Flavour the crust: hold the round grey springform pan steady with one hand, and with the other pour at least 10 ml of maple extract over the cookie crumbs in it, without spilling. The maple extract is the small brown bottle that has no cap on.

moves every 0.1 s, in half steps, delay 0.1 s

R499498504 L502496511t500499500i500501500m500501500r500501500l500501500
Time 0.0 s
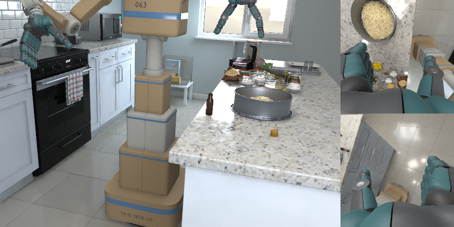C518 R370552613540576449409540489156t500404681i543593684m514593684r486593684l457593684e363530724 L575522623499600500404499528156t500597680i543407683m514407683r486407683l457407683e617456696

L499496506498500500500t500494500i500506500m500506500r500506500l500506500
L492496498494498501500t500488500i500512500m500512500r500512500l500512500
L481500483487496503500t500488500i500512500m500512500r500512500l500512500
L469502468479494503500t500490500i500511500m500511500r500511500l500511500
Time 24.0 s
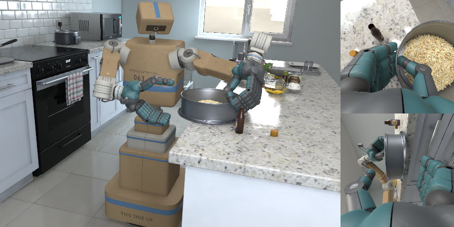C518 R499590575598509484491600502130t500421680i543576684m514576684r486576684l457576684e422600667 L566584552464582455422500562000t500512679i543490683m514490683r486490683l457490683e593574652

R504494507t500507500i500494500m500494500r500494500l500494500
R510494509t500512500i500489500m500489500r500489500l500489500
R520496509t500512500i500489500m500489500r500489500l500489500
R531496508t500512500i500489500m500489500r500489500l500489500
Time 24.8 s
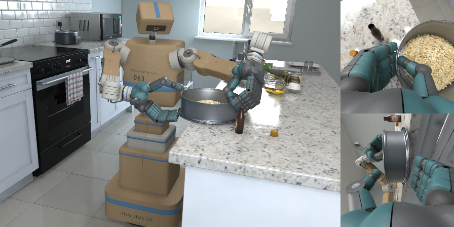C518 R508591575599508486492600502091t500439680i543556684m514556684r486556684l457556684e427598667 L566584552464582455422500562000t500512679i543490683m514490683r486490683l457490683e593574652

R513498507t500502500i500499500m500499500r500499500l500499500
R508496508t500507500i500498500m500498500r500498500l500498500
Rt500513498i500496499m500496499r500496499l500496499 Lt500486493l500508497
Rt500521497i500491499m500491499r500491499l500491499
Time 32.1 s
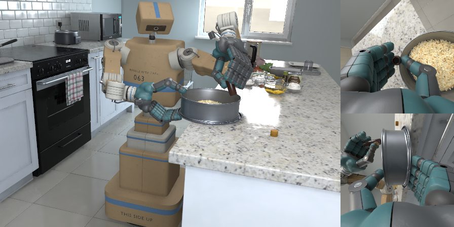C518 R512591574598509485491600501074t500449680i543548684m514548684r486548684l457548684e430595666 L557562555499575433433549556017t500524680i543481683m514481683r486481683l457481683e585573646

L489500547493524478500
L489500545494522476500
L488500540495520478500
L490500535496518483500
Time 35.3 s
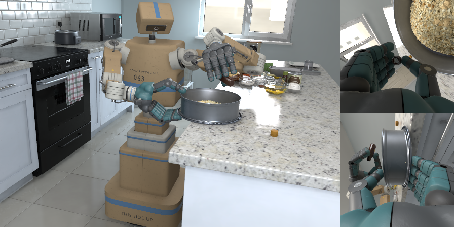C518 R512591574598509485491600501074t500449680i543548684m514548684r486548684l457548684e430595666 L553561565505544410542581542017t500524680i543481683m514481683r486481683l457481683e608563672

L497494505487512470500
L499494506487512470500
L497494505487510470500
L497492505487508470500
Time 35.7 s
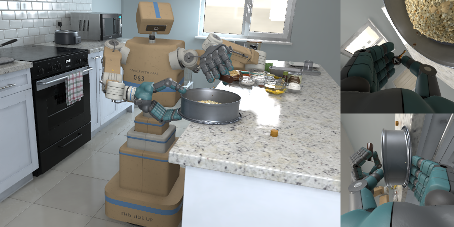C518 R512591574598509485491600501074t500449680i543548684m514548684r486548684l457548684e430595666 L552561565506533406563571529017t500524680i543481683m514481683r486481683l457481683e610561676

L497494505486508472500
L498494508487506476500
L500494508492504484500
L501494506496502491500
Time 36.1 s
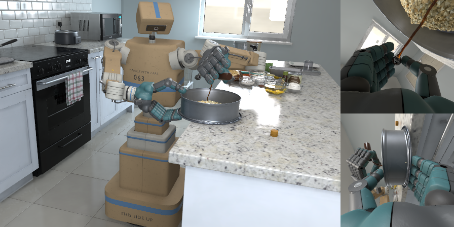C518 R512591574598509485491600501074t500449680i543548684m514548684r486548684l457548684e430595666 L551560565507523403578560519017t500524680i543481683m514481683r486481683l457481683e611562678

hold
L501496504
L501496504498500500500
hold
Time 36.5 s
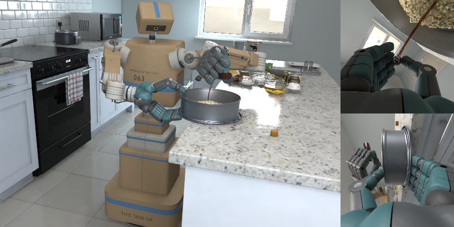C518 R512591574598509485491600501074t500449680i543548684m514548684r486548684l457548684e430595666 L551560565507521403579558518017t500524680i543481683m514481683r486481683l457481683e611562678

hold
hold
hold
hold
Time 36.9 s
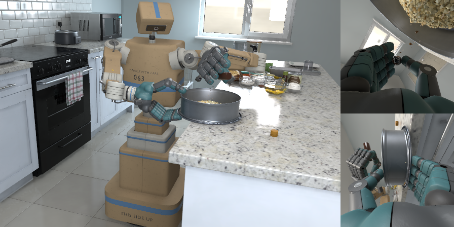C518 R512591574598509485491600501074t500449680i543548684m514548684r486548684l457548684e430595666 L551560565507521402580558518017t500524680i543481683m514481683r486481683l457481683e611563678

hold
hold
hold
L502494507501500502500
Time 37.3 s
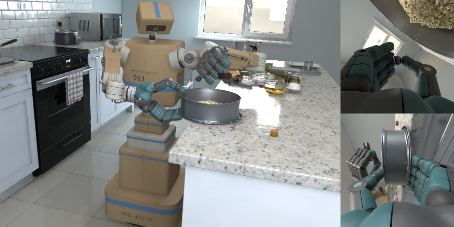C518 R512591574598509485491600501074t500449680i543548684m514548684r486548684l457548684e430595666 L551560565507521402580558518017t500524680i543481683m514481683r486481683l457481683e611563678

L503494505504500507500
L505496505507496514500
L505498505511494523500
L505498505514494528500
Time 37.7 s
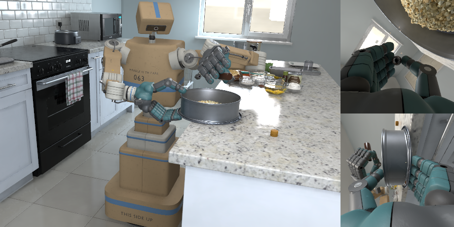C518 R512591574598509485491600501074t500449680i543548684m514548684r486548684l457548684e430595666 L551560565507526404574563522017t500524680i543481683m514481683r486481683l457481683e611561678

L505496505513492530500
L507498506513488532500
L505498505515488532500
L505498505515488532500
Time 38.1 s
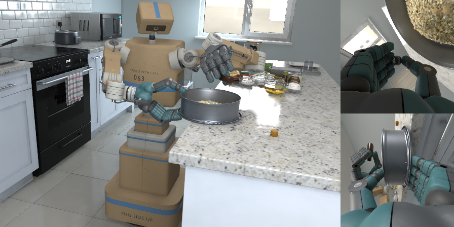C518 R512591574598509485491600501074t500449680i543548684m514548684r486548684l457548684e430595666 L552561565506537407555576534017t500524680i543481683m514481683r486481683l457481683e610562675

L504498507513486532500
L504498507511486529500
L502498507511486529500
L504498507511484529500
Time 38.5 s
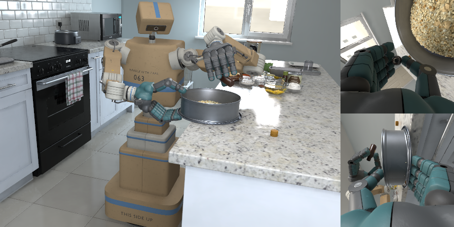C518 R512591574598509485491600501074t500449680i543548684m514548684r486548684l457548684e430595666 L553562565505548413532582547017t500524680i543481683m514481683r486481683l457481683e608564671

L502498507511482529500
L502498507511482529500
L500498508511482529500
L502498511512480528500
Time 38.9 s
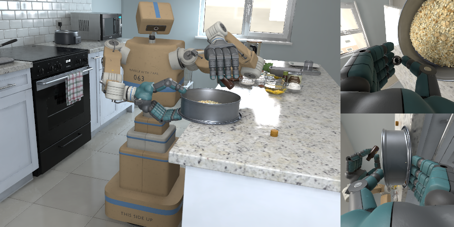C518 R512591574598509485491600501074t500449680i543548684m514548684r486548684l457548684e430595666 L554562566504557418505582558017t500524680i543481683m514481683r486481683l457481683e605567667

L500500508512480528500
L498500508510480527500
L500498508509478529500
L501496502510478527500
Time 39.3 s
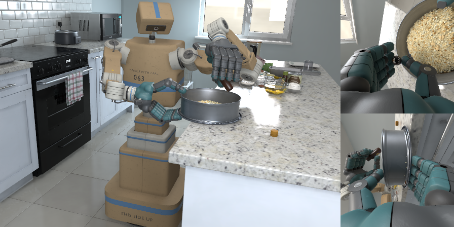C518 R512591574598509485491600501074t500449680i543548684m514548684r486548684l457548684e430595666 L554563567502565424478574563017t500524680i543481683m514481683r486481683l457481683e602569662

L504496491510478527500
L506496475508478527500
L508494465508476527500
L510492459508476527500
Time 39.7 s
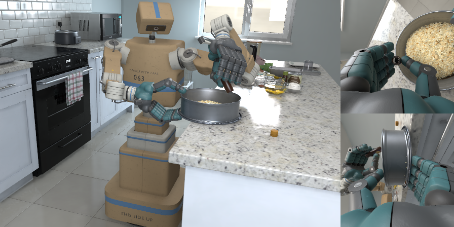C518 R512591574598509485491600501074t500449680i543548684m514548684r486548684l457548684e430595666 L555563563500571430452562563017t500524680i543481683m514481683r486481683l457481683e596571656

L510492457506476524500
L511494455506476524500
L512494451506474524500
L515494448506474524500
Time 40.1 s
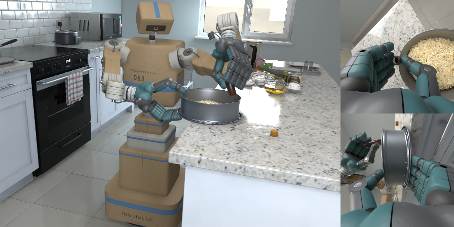C518 R512591574598509485491600501074t500449680i543548684m514548684r486548684l457548684e430595666 L557563553497576435430545556017t500524680i543481683m514481683r486481683l457481683e586573646

L515496446505474524500
L516500444503474523500
L517508440502472525500
L517520438502472525500
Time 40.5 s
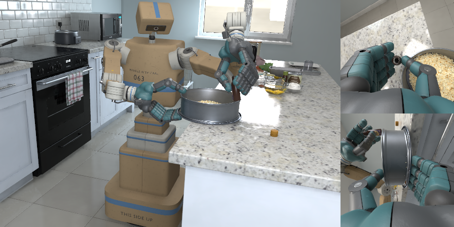C518 R512591574598509485491600501074t500449680i543548684m514548684r486548684l457548684e430595666 L561563539494579439413527542017t500524680i543481683m514481683r486481683l457481683e575570639

L517532438503474523500
L515554448503474523500
L511570464503474521500
L509570480500480516500
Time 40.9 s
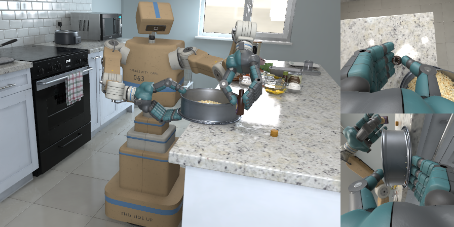C518 R512591574598509485491600501074t500449680i543548684m514548684r486548684l457548684e430595666 L564574526490580441403507525017t500524680i543481683m514481683r486481683l457481683e567566635

L506554493498490510500
L506534501497496503500
L503518505498498500500
L499508506
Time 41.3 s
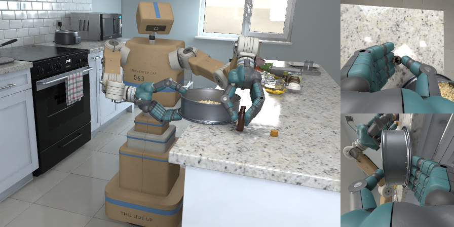C518 R512591574598509485491600501074t500449680i543548684m514548684r486548684l457548684e430595666 L565585524489580441402500518017t500524680i543481683m514481683r486481683l457481683e569573636

L499504506
hold
hold
hold
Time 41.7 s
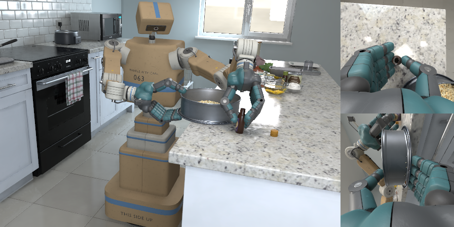C518 R512591574598509485491600501074t500449680i543548684m514548684r486548684l457548684e430595666 L565587524490580441402501518017t500524680i543481683m514481683r486481683l457481683e569575636

hold
hold
hold
hold
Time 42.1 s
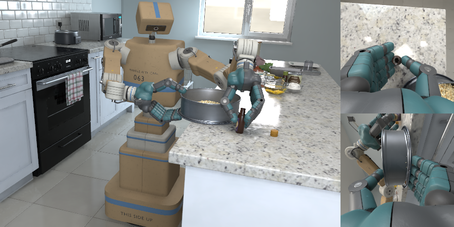C518 R512591574598509485491600501074t500449680i543548684m514548684r486548684l457548684e430595666 L565587524490580441402501518017t500524680i543481683m514481683r486481683l457481683e569574636

hold
hold
hold
hold
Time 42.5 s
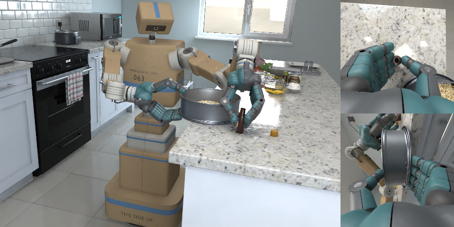C518 R512591574598509485491600501074t500449680i543548684m514548684r486548684l457548684e430595666 L565587524490580441402501518017t500524680i543481683m514481683r486481683l457481683e569574636

hold
hold
hold
hold
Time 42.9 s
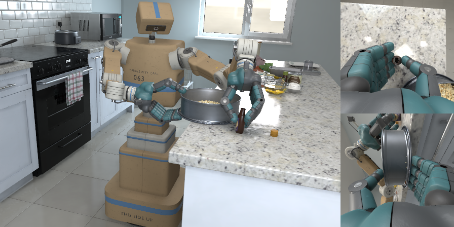C518 R512591574598509485491600501074t500449680i543548684m514548684r486548684l457548684e430595666 L565587524490580441402501518017t500524680i543481683m514481683r486481683l457481683e569574636

hold
hold
hold
hold
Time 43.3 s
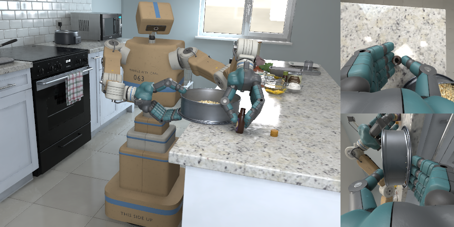C518 R512591574598509485491600501074t500449680i543548684m514548684r486548684l457548684e430595666 L565587524490580441402501518017t500524680i543481683m514481683r486481683l457481683e569574636

hold
hold
hold
hold
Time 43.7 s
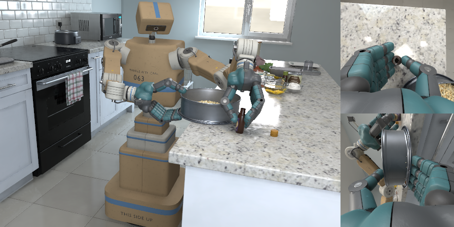C518 R512591574598509485491600501074t500449680i543548684m514548684r486548684l457548684e430595666 L565587524490580441402501518017t500524680i543481683m514481683r486481683l457481683e569574636

Rt500514499i500493499m500493499r500493499l500493499
hold
hold
R497494512
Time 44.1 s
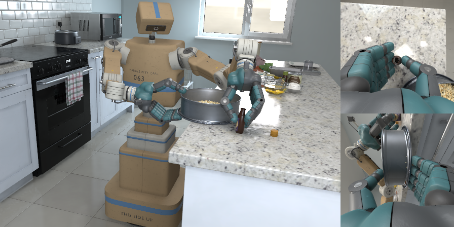C518 R512591574598509485491600501074t500449680i543548684m514548684r486548684l457548684e430595666 L565587524490580441402501518017t500524680i543481683m514481683r486481683l457481683e569574636

hold
hold
hold
hold
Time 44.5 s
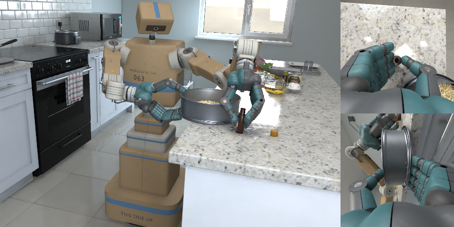C518 R512591574598509485491600501074t500449680i543548684m514548684r486548684l457548684e430596666 L565587524490580441402501518017t500524680i543481683m514481683r486481683l457481683e569574636

hold
hold
hold
hold
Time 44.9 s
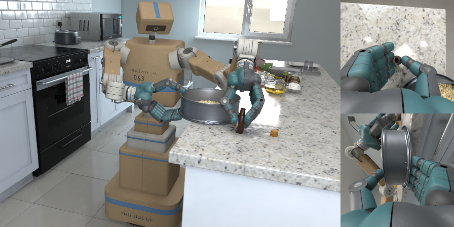C518 R512591574598509485491600501074t500449680i543548684m514548684r486548684l457548684e430596666 L565587524490580441402501518017t500524680i543481683m514481683r486481683l457481683e569574636

hold
hold
hold
hold
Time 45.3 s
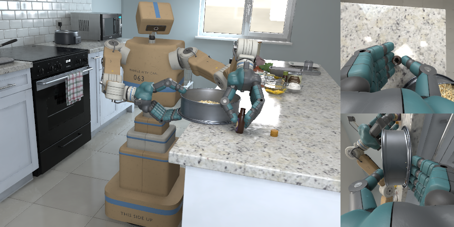C518 R512591574598509485491600501074t500449680i543548684m514548684r486548684l457548684e430596666 L565587524490580441402501518017t500524680i543481683m514481683r486481683l457481683e569574636

hold
hold
hold
hold
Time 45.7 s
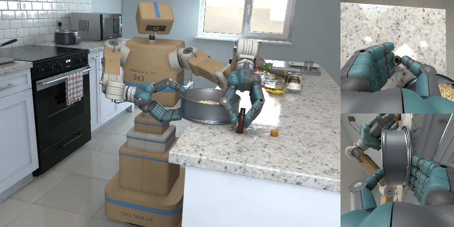C518 R512591574598509485491600501074t500449680i543548684m514548684r486548684l457548684e430596666 L565587524490580441402501518017t500524680i543481683m514481683r486481683l457481683e569574636

hold
hold
hold
hold
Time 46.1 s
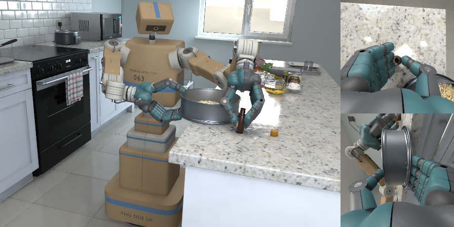C518 R512591574598509485491600501074t500449680i543548684m514548684r486548684l457548684e430596666 L565587524490580441402501518017t500524680i543481683m514481683r486481683l457481683e569574636

hold
hold
hold
hold
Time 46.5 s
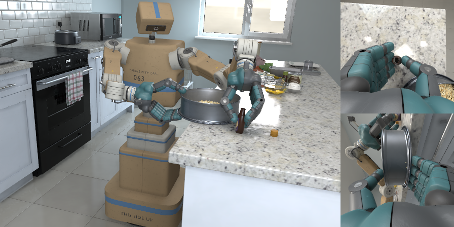C518 R512591574598509485491600501074t500449680i543548684m514548684r486548684l457548684e430596666 L565587524490580441402501518017t500524680i543481683m514481683r486481683l457481683e569574636

hold
hold
hold
hold
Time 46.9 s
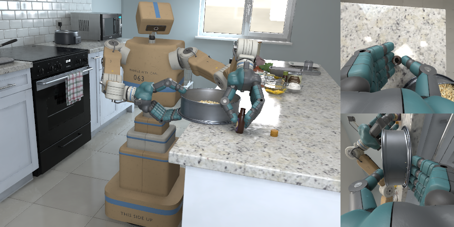C518 R512591574598509485491600501074t500449680i543548684m514548684r486548684l457548684e430596666 L565587524490580441402501518017t500524680i543481683m514481683r486481683l457481683e569574636

hold
Lt500493498i500503499m500503499r500503499l500503499
Lt500499500i500501500m500501500r500501500l500501500
Lt500501500i500499500m500499500r500499500l500499500
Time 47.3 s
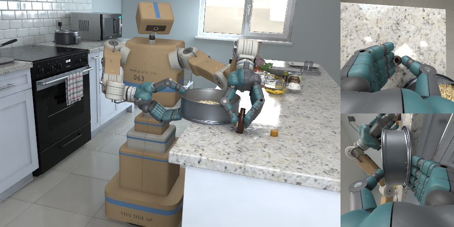C518 R512591574598509485491600501074t500449680i543548684m514548684r486548684l457548684e430596666 L565587524490580441402501518018t500525680i543481684m514481684r486481684l457481684e569574636

Lt500501500i500498500m500498500r500498500l500498500
Lt500502500i500498500m500498500r500498500l500498500
Lt500502500i500497500m500497500r500497500l500497500
Lt500508500i500492500m500492500r500491500l500492500
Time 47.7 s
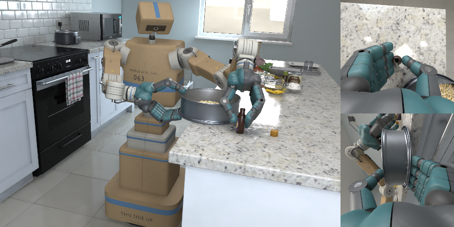C518 R512591574598509485491600501074t500449680i543548684m514548684r486548684l457548684e430596666 L565587524490580441402501518022t500527680i543478684m514478684r486478684l457478684e569574636

Lt500513500i500487500m500487500r500486500l500487500
Lt500513500i500487500m500487500r500486500l500487500
Lt500509500r500491500
hold
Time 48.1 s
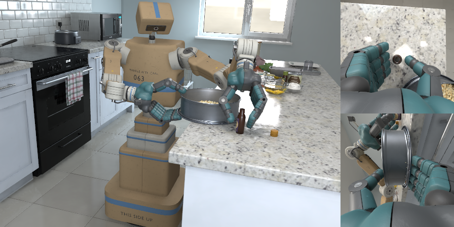C518 R512591574598509485491600501074t500449680i543548684m514548684r486548684l457548684e430596666 L565587524490580441402501518046t500537681i543465684m514465684r486465684l457465684e569574636

hold
hold
hold
hold
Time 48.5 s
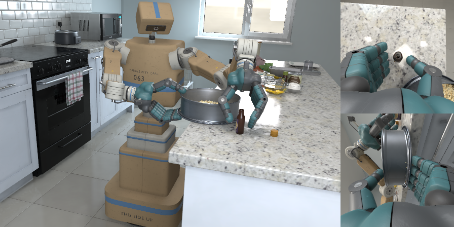C518 R512591574598509485491600501074t500449680i543548684m514548684r486548684l457548684e430596666 L565587524490580441402501518051t500540680i543463684m514463684r486463684l457463684e569574636

hold
L499494506
L500490510
L501478515
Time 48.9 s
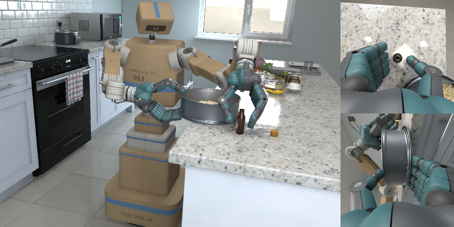C518 R512591574598509485491600501074t500449680i543548684m514548684r486548684l457548684e430596666 L565587524490580441402501518051t500540680i543463684m514463684r486463684l457463684e569574636

L503460523
L503442532500504502500
L503424538502514500500
L506420545502526500500
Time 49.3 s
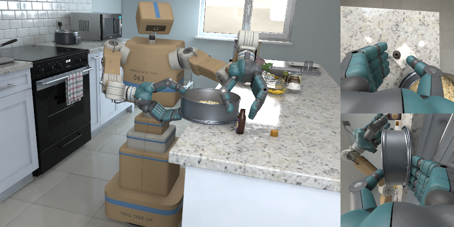C518 R512591574599509485491600501074t500449680i543548684m514548684r486548684l457548684e430596666 L566578529488580441402500520051t500540680i543463684m514463684r486463684l457463684e572572637

L506430553502532500500
L508450562502534500500
L508474570502536499500
L509496574502534499500
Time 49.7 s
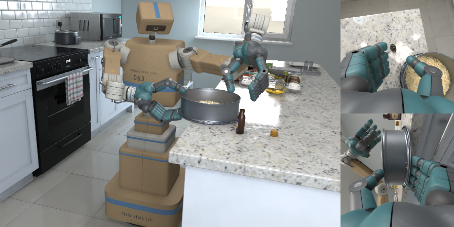C518 R512591575599509485491600501074t500449680i543548684m514548684r486548684l457548684e430596666 L567565540475581446410501544051t500540680i543463684m514463684r486463684l457463684e577563640

L509508572504530501500
L507512563504524501500
L503510546502514500500
L502504527501508502500
